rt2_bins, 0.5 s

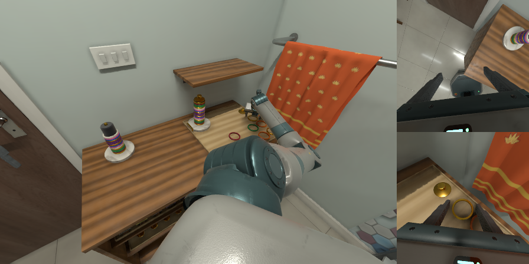R 66 -987 29, 2 -64 -77, -100 -2 0, 80. L 602 -27 305, 0 0 -100, 0 -100 0, 128. Base. Head -66 41. Camera 87 -81 603, 30 -69 -66, -92 -40 0

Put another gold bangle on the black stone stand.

0 128 129 127 128 128 128 134 128 128 128 128 128 128 0 128 128 128 128 128
